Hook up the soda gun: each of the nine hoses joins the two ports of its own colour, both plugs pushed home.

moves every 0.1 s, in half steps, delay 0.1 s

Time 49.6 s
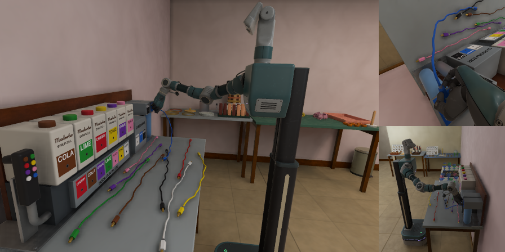C514 R438566630441564550500562421004t520534605i519559607m507545563r490543555l478542550e535533590

R496492495502488516500t499512494i502486492
R494494496502486516500t499514492i502485491
R494492496502486516500t499516491i503483490
R494490496503490514500
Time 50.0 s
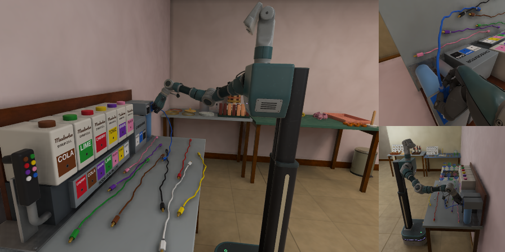C514 R437566630431557545501563422004t520534606i518559607m507545563r490543555l478542550e539536591

hold
hold
R496490495
hold
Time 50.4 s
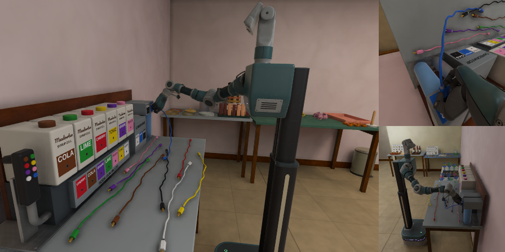C514 R437566630427553543501564423004t521534606i518559607m507545563r490543555l478542550e540537591

R496490495500498504500
R494490496501492513500
R492490497502486521500
R492488497503482525500
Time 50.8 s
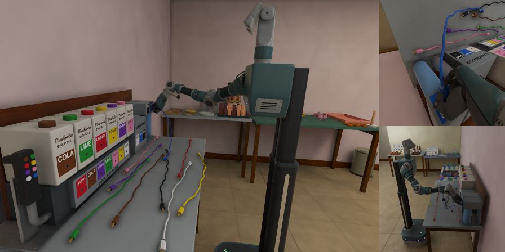C514 R436566630421548539501564423003t521534605i518559607m507545563r490543555l478542550e542538592

R490490497504482526500
R490490497503482525500t496515491i504482488
R490490497502484523500
R490488495504486520500
